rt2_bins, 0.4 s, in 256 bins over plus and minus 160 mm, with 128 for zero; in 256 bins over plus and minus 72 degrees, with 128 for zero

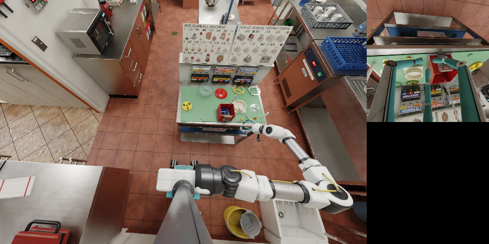R 445 -494 1055, 46 18 -87, 35 86 37, 30, tips 0 -21 199, 19 11 200, -18 10 199. Base. Camera 30 -10 2024, 40 3 -92, 6 -100 -1

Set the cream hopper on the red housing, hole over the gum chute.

0 128 129 128 128 128 128 211 128 128 128 128 128 128 128 128 128 175 110 128
